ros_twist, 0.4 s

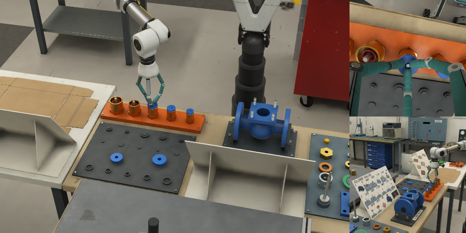R 410 -362 86, -1 4 -100, 34 94 4, 9, tips 0 -13 197, 9 5 197, -8 5 196. Base. Camera 2029 156 1445, -74 -19 -65, -24 97 -2

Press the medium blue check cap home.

twist: {linear: {x: 0.000, y: -0.002, z: 0.006}, angular: {x: 0.00, y: 0.00, z: 0.00}}
gripper: {position: 0.000}
thumb: {thumb_x: 0.000, thumb_y: 0.020, thumb_z: -0.004}
index: {index_x: -0.020, index_y: -0.011, index_z: -0.006}
middle: {middle_x: 0.020, middle_y: -0.011, middle_z: -0.006}
cmd_vel: {linear: {x: 0.000, y: 0.000}, angular: {z: 0.000}}
